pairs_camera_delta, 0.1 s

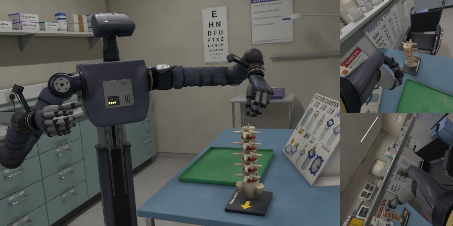R -266 -10 974, 97 -24 -3, 4 26 -97, 96, tips 15 -12 123, 21 106 124, 4 106 125, -13 107 122, -28 104 102. L 286 -5 1219, -23 97 7, -32 -15 94, 23, tips 15 -25 124, 24 -64 125, 6 -64 125, -10 -43 56, -22 -42 51. Camera 492, -7 -98 -17

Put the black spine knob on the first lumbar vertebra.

R: position x=+0 y=+1 z=-1 rotation rx=+0.0 ry=+0.0 rz=+0.0 | L: position x=-13 y=-8 z=-44 rotation rx=+2.3 ry=-11.2 rz=-9.4 grip=-15 thumb thumb_x=+1 thumb_y=-10 thumb_z=-2 index index_x=-1 index_y=+5 index_z=-2 middle middle_x=+0 middle_y=+4 middle_z=-2 ring ring_x=+0 ring_y=+0 ring_z=+0 little little_x=+0 little_y=+0 little_z=+0
